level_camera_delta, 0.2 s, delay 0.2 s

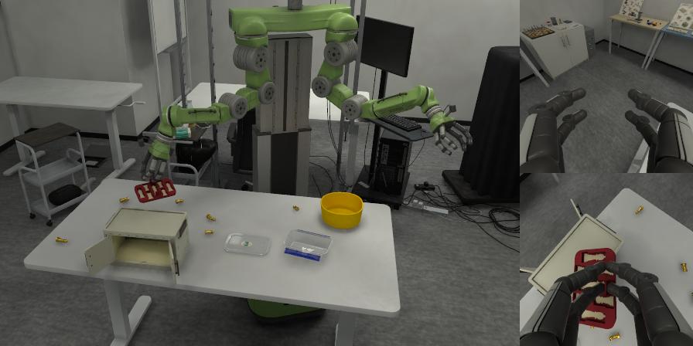R -421 837 1567, -41 88 -23, -50 -1 87, 0, tips 18 -6 146, 18 7 146, -18 8 146, -18 -9 147. L 738 723 1590, 40 53 -75, -88 0 -47, 60, tips 18 38 147, 18 -37 146, -18 -37 146, -18 37 146. Base. Camera 1130, 0 46 89, 100 0 0

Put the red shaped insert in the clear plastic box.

R572501425500459500500t500502499i500497499m500496499r500504498 L500500500500500500501t500500500i500500500m500500500r500500500 B500500500
